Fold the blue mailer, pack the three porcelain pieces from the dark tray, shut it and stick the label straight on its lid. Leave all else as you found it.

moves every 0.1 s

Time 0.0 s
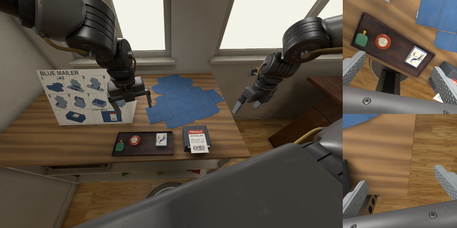C552 R587603337500600500595500531110e629506301 L464590326500600500595500531110e429485282 E482552

hold
B500500495
B500500484
B500500467
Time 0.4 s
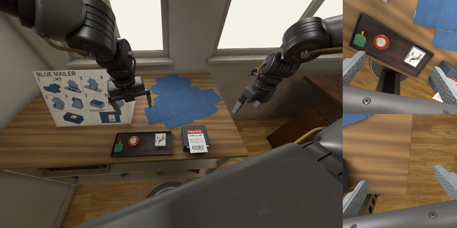C552 R587603337500600500595500531110e629506303 L464590326500600500595500531110e429485281 E482552

R502500499 B500500451
L503500500 B500500439
B500500430
R501500499 B500500426
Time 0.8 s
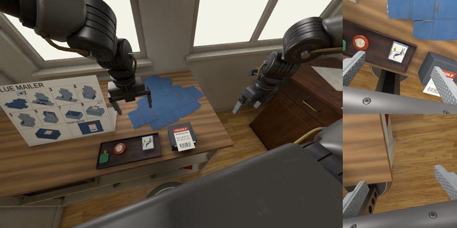C552 R587603337500600500595500531110e627506304 L464590326500600500595500531110e427485280 E482552

B500500427
B500500431
B500500439
B500500451
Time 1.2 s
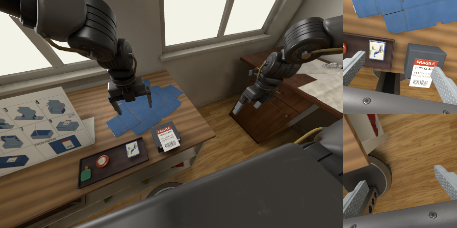C552 R588603336500600500595500531110e628506303 L464590326500600500595500531110e428485280 E482552

B500500466
R498499500 B500500483
R497499501 L498500499
L497500499
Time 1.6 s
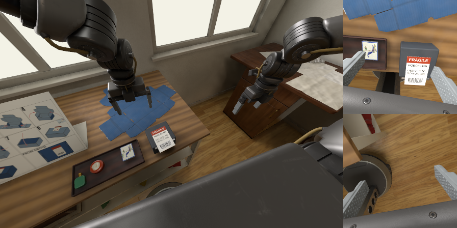C552 R587603337500600500595500531110e630506301 L464590326500600500595500531110e429485282 E482552

hold
hold
hold
R510503503504501505460 L500501503501492499460
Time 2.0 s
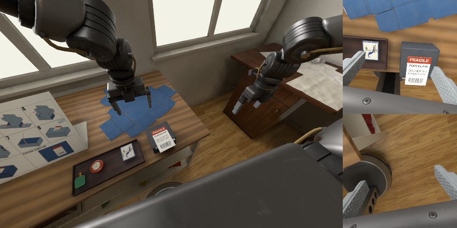C552 R587603337500600500595500531110e629506301 L464590326500600500595500531110e429485282 E482552

R519506507507502509460 L499502506501483498460
R526509509509502512460e544543459 L500503508502478497460
R521515512510500513460e534541464 L502503509502475497460
R503527519512495517460e527545473 L500505511502469496460
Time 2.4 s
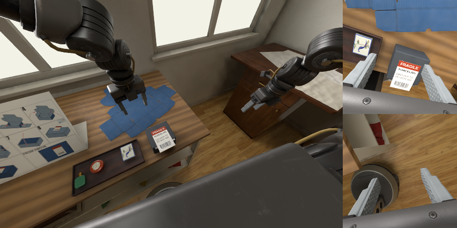C552 R595608341483598513594512531060e643520288 L463591329503600503581496558069e425487284 E482552

R483536527513489518460e519553491 L497506514502463494460
R469537532512485515460e511564509 L495506516501460494460
R461532535510483510461 L495507516501459493460
R456525535509483506500 L495507515500459493467
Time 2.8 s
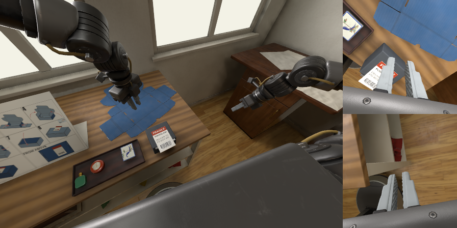C552 R584621353462590521582523552003e649546290 L462594335509599508540489591012e419492287 E482552

R454520534509483504500e476596539 L493507514500459493500
R451515533509482501500e468568542 L492506513499459493500
R450512533509482499500e465539544 L490507512499459493500
R449509533510482497500e464522544 L490507513499459493500
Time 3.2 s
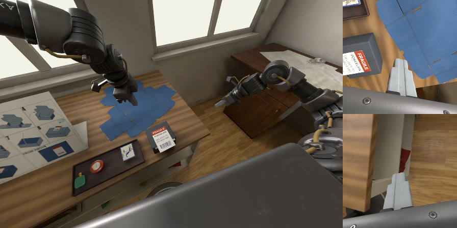C552 R565627366455587521567517572000e638574306 L459596340513598513485489598000e412498289 E482552

R450508532510482496500e464510543 L489508512498459493500
R450506532510482496500e463502542 L489509512498459492500
R449504531510482495500e460496542 L487509511498459492500
R449503529510482494500e457495540 L486509511497460492500
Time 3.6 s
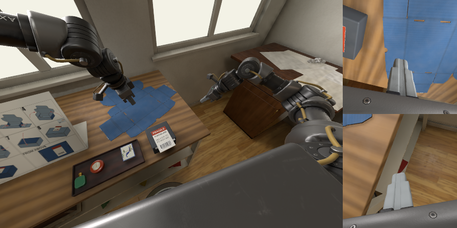C552 R548630377455587521550505586000e623577322 L455599344514598517440495580000e405504291 E482552

R447502528511482492500e454492539 L484509510497459492500
R447501526511482492500e451493536 L484510510497459492500
R447499525511482491500e448493533 L483511509497459492500
R446498522511482491500 L482511509497459492500
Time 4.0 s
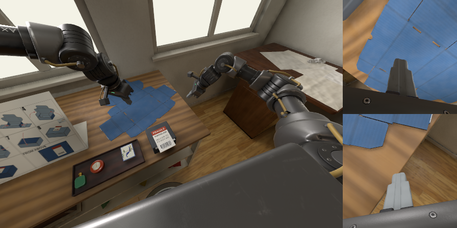C552 R528630388459588522527488595000e604574336 L449603348515597521407506537000e399511292 E482552

R444497520512482490500 L481512507496458492500
R444496518512482490500 L480512506496459492500e486515500
R443495516512482489500 L479513506496459492500e487515500
R444494514512482488500 L478513505497459492500e486515499
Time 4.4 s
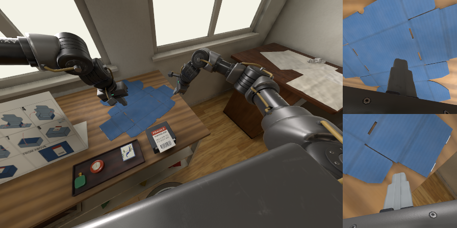C552 R504629396466590527497470595000e582571346 L441609351513596524405518476000e394517292 E482552

R443492511513482488500 L478513504497459492500
R442490508513481488500 L476514503497459492500
R443489504513481488500 L476515502496459492500
R443487502514482487500 L475515501496459493500
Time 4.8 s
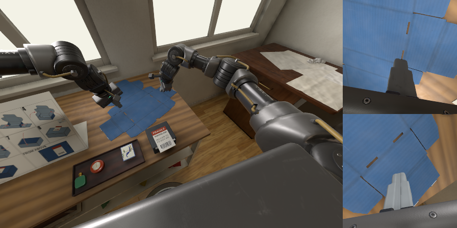C552 R484626399472590534471459587000e558565349 L433613352510596525429525434000e388524292 E482552

R443485499514482487500 L475516499497459493500
R443483497514482486500 L474516499497459493500e487515496
R452485496512485488500 L477514498498464494500e489512496
R471490497508491493500 L486508499499478496500
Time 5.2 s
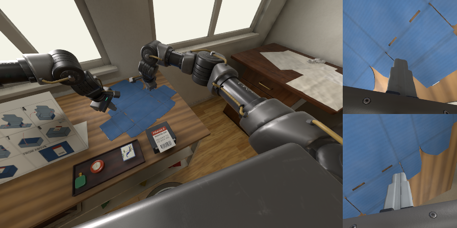C552 R462620399480587545443452567000e534557346 L423620352505597526479526406000e383531291 E482552

R491497499
hold
hold
hold
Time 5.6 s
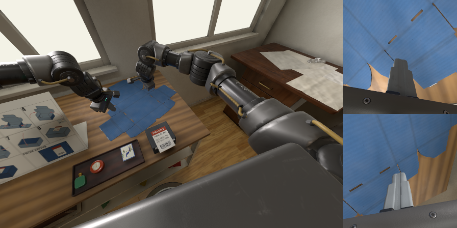C552 R460619398479587545442452566000e530556345 L422620352505597526482526405000e382531290 E482552

hold
hold
R500500500 L500499499
hold
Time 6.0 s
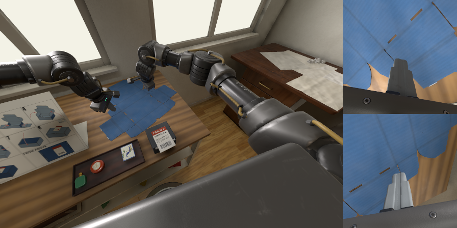C552 R460619398479587545442452566000e531556345 L422620352505596526482526405000e382531290 E482552

hold
hold
R500513499 L500513500
R502525498 L502526499
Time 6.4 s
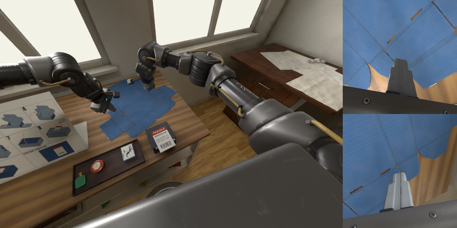C552 R460622398479587545442452566000e531557346 L422623352505596526482526405000e382532290 E482552

R503535498 L502535498
R502534500 L502534499
R502534498 L502533498
R502530498 L502531498
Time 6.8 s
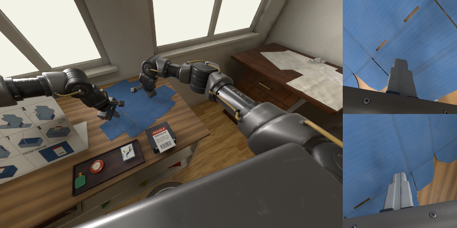C552 R461635398479587545442452566000e532565345 L423636351505597526482526405000e382541292 E482552

R502522499 L501522499500500500500
R501514500 L501514500e502506502
R500509500 L500509500
R499508499 L500507500
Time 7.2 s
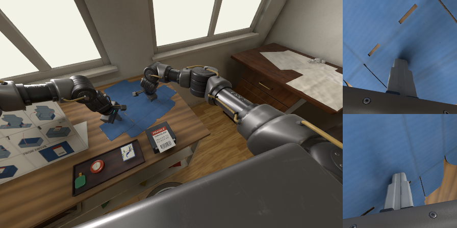C552 R461641398479587545442452566000e532569344 L423642351505597526482526405000e383545293 E482552

L500505500
hold
hold
R509504506 L511504505500500499500
R518504512 L522504510501500498500
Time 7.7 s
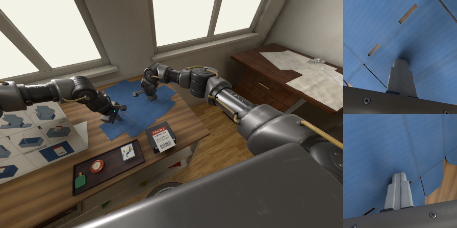C552 R461641398479586546443451566000e532570345 L423642352505596526482526405000e383546294 E482552

R526504518500500500500 L532504514
R528505520 L534505516502501498500
R529505521501500499500 L534505516502501497500
R528505520 L532505516502501496500
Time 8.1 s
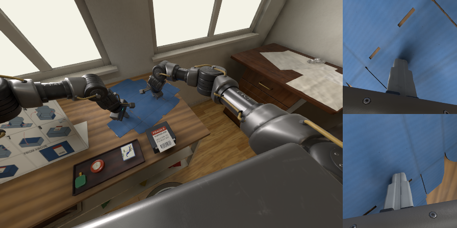C552 R471641405478586547443450565000e541570347 L435642357507596529482529406000e391548299 E482552

R526505520501499499500 L532505515501500496500
R525506521 L533505515502500497500e522507511
R523506522e510497502 L533505514502500497500e522505509
R520505523501500499500 L533505513502501496500
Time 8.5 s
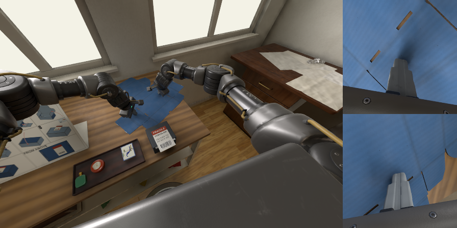C552 R480641412477585547442449564000e547569349 L446641362510595531483532407000e399549303 E482552

R518505523 L533505512501501496500
R517505523 L533505512501501496500
R517505523500500499500 L534505512501501496500
R517505522501500499500 L534505513501501496500
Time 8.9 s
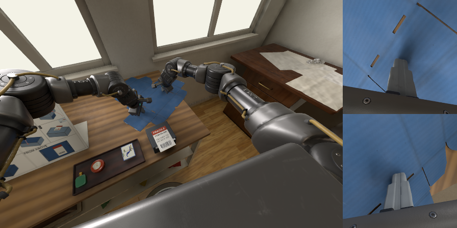C552 R485641419478585548441449563000e548568349 L456641366513594533484535408000e407551306 E482552

R516505521 L534505511501501496500
R514505520501500499500 L534505510501501495500
R511505519501499500500 L535505508501501495500
R509505517 L535504507501501495500e520507505
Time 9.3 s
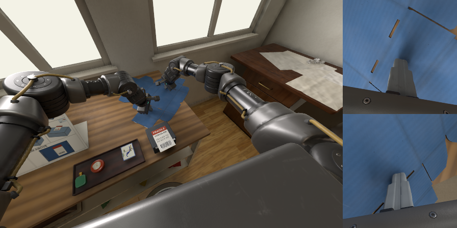C552 R491641426478584549441448562000e547568349 L470641370519592534485537409000e414554309 E482552

R509505516 L536505507501501495500e521506504
R507505514501500499500 L535505507501501494500
R504504511 L536504505500501494500
R499505506502499500500 L535504502500501494500
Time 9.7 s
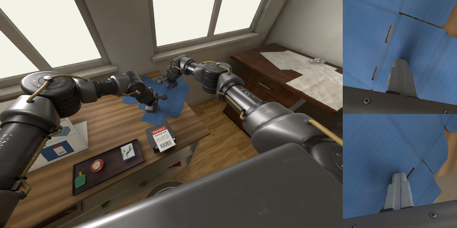C552 R494640431478584550440448561000e544568348 L482640372525590536486540409000e422555310 E482552

R493505502 L537504499500501494500
R490505497 L536505498500501495500
R488505492 L535505496
R489506488 L533505495
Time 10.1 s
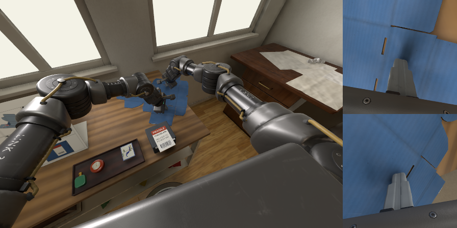C552 R492640431477582552440446559000e544568348 L493640371529589536488541410000e428558311 E482552

R493506485 L533505493
R496506482 L532505490
R500506478 L529505484
R504506476 L525505481e512502500
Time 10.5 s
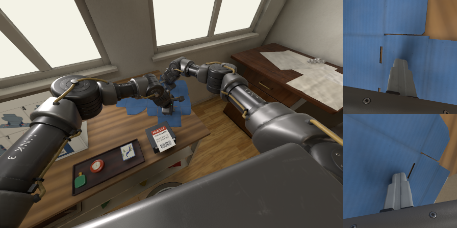C552 R490640425477582552440446559000e551569349 L505640367530588536488541410000e436558310 E482552

R504505481 L517505485e508501500
hold
R502506493 L508505495
hold
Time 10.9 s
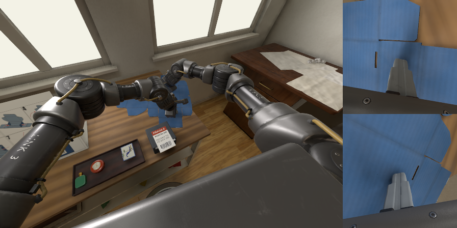C552 R491640421477582553441445559000e556569349 L509641364529588537488542410000e438558310 E482552

hold
R500505502 L503504502
R499504508 L501504508
R497504514 L499503514
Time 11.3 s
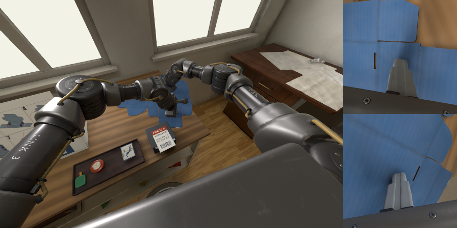C552 R491641422477582552440446559000e554569350 L509641365530588536487541410000e438559311 E482552

R496504517 L497504518
R497505516 L500505518
R499505513 L505505516
R499505509 L511504513
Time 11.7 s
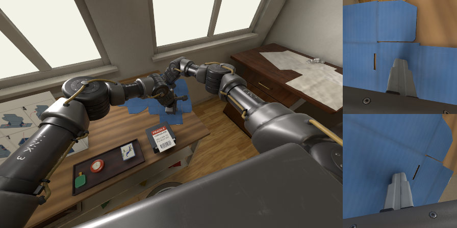C552 R490641427477583551440447559000e548569349 L510641370530588535488540409000e442559311 E482552

R498505505 L514504511
R495505501 L516505509
R494504498 L517505508
R494505496 L515504506500500499500
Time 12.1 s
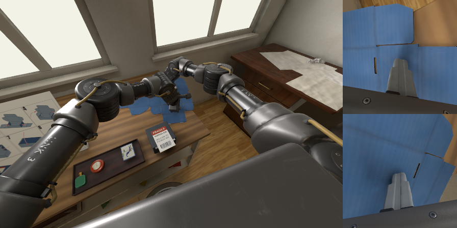C552 R489641428477583551440446559000e546569348 L514641373530589536488541409000e450560310 E482552

R496505496 L512505505e513512497
R497505496 L515501506502500498500e508527495
R498504496 L512501505e506540493
R498504496 L503506502499500500500e505538492
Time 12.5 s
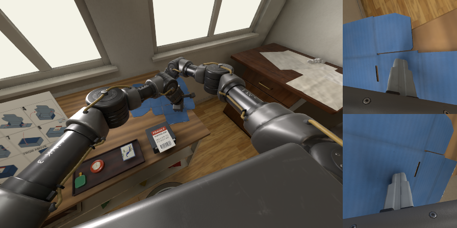C552 R488641426477582552440446559000e547569348 L520640374531587537488542410000e454568307 E482552

L495506499
hold
hold
R499504498
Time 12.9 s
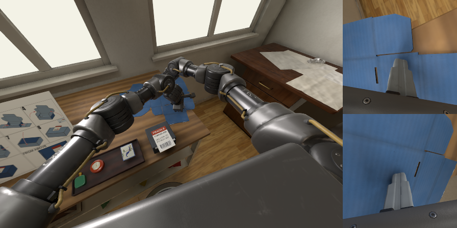C552 R488640426477582552440446559000e547569348 L520640374531588536488541410000e454573307 E482552

hold
R499500498e498494500 L496500501e499497500
R499493498e498487500 L496493501e499490500
R499483498e499480500 L497483501e499482500
R498473499e500476500 L498473501e499476501
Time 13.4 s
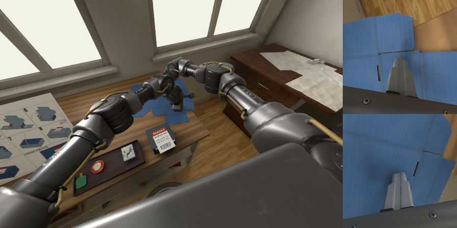C552 R488641425477583551440447560000e547568348 L519641374531588536488541409000e454573306 E482552

R500472499e500476500 L500473500e499476501
R500477499e500479500 L500477500e500478500
R500481500e499480500 L500480500e500479500
R499482501e499481500 L500481500e500480500
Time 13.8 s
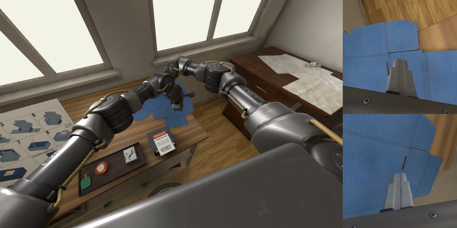C552 R488640425477583551440447560000e547567348 L519640374531588536488541410000e454572306 E482552

R500482500e499481500 L500482500e499482500
R500482499e500482500 L500483499e500483499
R500480499e500480500 L500480500e500481499
R500479500e500480500 L500479500e500479500
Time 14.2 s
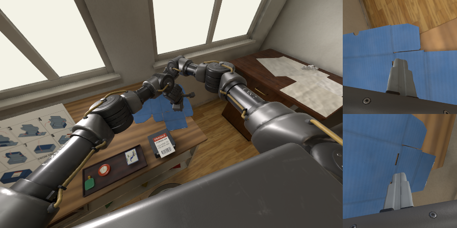C552 R488640425477583551440447560000e547567348 L519640374531588536488541410000e454573306 E482552

R500481500e499481500 L500481500e499480500
R500483500e499483499 L500483500e500482500
R500488500e498485499 L500488500e501485499
Le501492498
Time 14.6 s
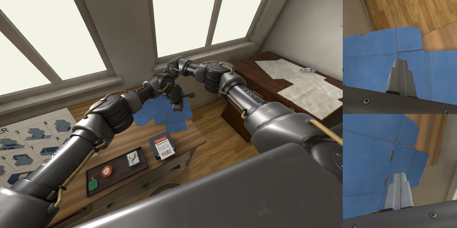C552 R488640425477583551440447560000e547567348 L519640374531588536488541410000e454572306 E482552

hold
hold
hold
hold
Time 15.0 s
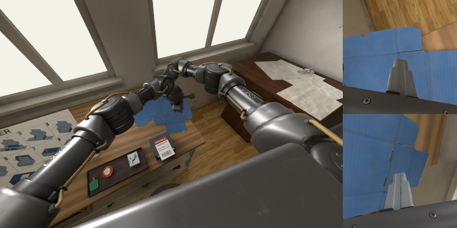C552 R488642425477583551440447560000e547568348 L519642374531588536488541410000e455574306 E482552

L480497484497496499540
L460494468494491498500
L444493459492487498500
R497500495499501500500 L443492458491487498500e434505497
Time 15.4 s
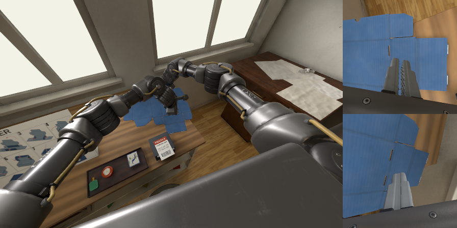C552 R488642425477583551440447560000e546568348 L509640367529589534495537407006e437579306 E482552

R502498477495505501500 L445493458491487498500e436487498
R508496456490509502500 L447492457491487498500e437472498
R510494444487511503500 L448493456490487498500e440466495
R510493440485512503500 L445493456490488498500e442463491
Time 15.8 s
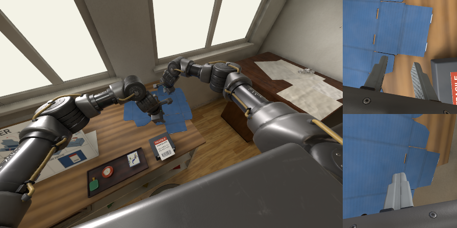C552 R489641411479587544447452570000e554568349 L486637349526592529515525404040e413572305 E482552

R508494440485513503500 L445493457490488498500e444467486
R507494440485513503500e517498501 L444493457490487498500e447472481
R508495439485513503500e515490502 L446493456490487498500e448482476
R509494439484512503500e514480503 L446493456491487498500e450486472
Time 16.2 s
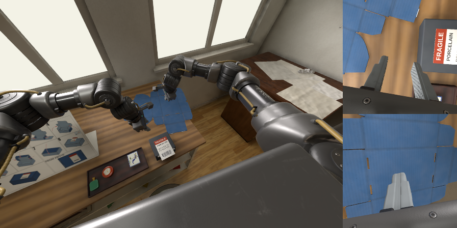C552 R492639392481593532460463584000e562567349 L468635335525594523530515406040e392561298 E482552

R509494439484512503500e513474503 L447493457491488498500e451481469
R508494439484512503500e512473502 L446493457491487498500e451481465
R507493439484513503500e511472501 L446492457490487498500e451484460
R508494439484513503500 L446492457490487498500
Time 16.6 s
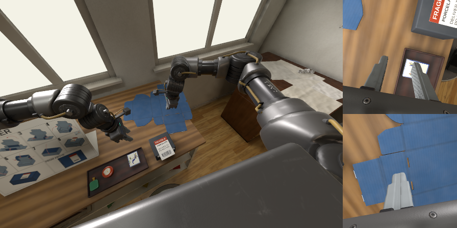C552 R495636366481597515479481596000e567557350 L445632317524596515547502412040e373555285 E482552

R508494438484513503500e512488500 L447493457490488498500
R508494438484512503500 L451493459491488498500
R508492439484512503500 L467495472494492499500
R507493443485512503500 L485497488
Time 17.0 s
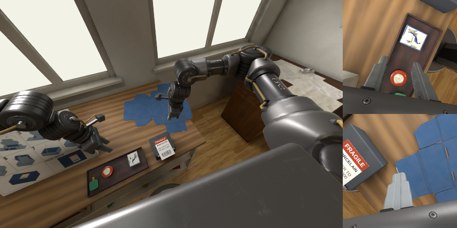C552 R498633343478597500495499600000e573554350 L427629302525596509560492420040e358553268 E482552

R505496462490508502500
R503499483
hold
hold
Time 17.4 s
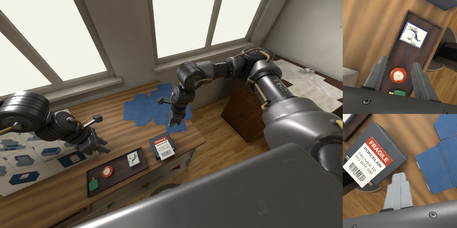C552 R499632333475597493502508600000e574555349 L426629301525597508560491421040e357553267 E482552

R499500499499500500500
hold
hold
hold
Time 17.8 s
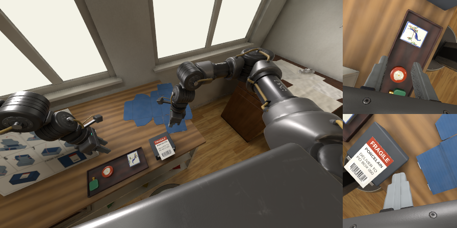C552 R499632333475597492502509600000e574555349 L426629302525597508560491421040e357553267 E482552

hold
R501500501 L501500500
hold
hold
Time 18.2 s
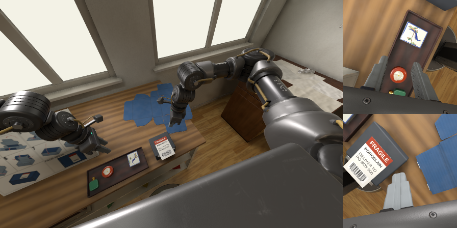C552 R499632333475597492502509600000e575556349 L427629302525597508560491421040e358553268 E482552

hold
hold
hold
B500500499
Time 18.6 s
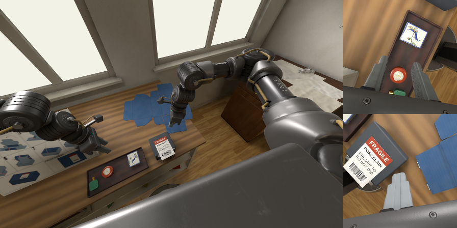C552 R499632333475597492502509600000e575556349 L427629302525597508560491421040e357553268 E482552

L500500500 B500500495
B500500488
B500500481
B500500476
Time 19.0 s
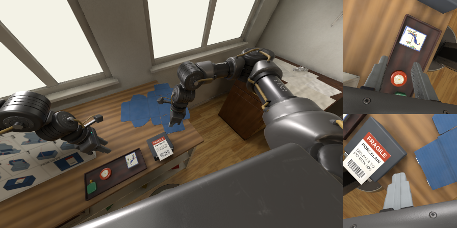C552 R499632333475597492502509600000e575556349 L427629302525597508560491421040e358553268 E482552

B500500471
R501499500 B500500465
L501500500 B500500458
L501500501 B500500453
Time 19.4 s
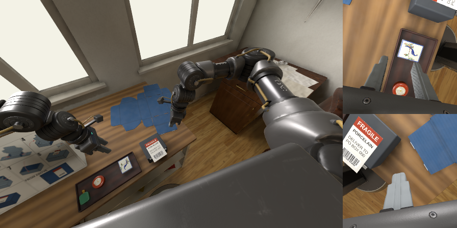C552 R500631333475597492502509600000e573555350 L427629302525597508560491421040e357553265 E482552

B500500449
R501500500 B500500443
B500500439
B500500434
